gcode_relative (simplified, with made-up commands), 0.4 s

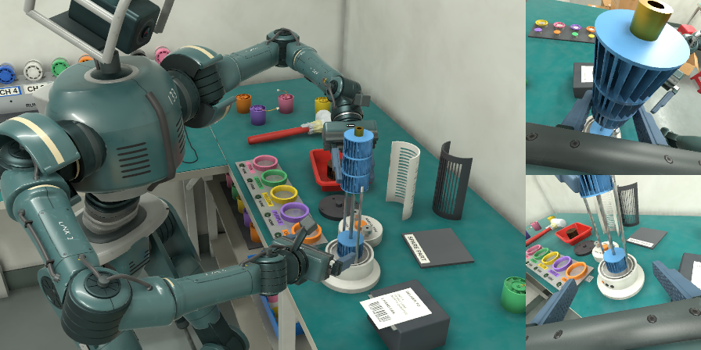R 434 125 149, 0 94 -35, 100 0 0, 110. L 432 251 254, 51 -66 -55, -79 -61 0, 56. Base. Camera 867 -685 871, -50 70 -52, 82 57 -2

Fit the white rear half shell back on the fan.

T2 G91 G1 X0.1 Y0.2 Z-10.0 A0.0 B0.0 C0.0 S51.3
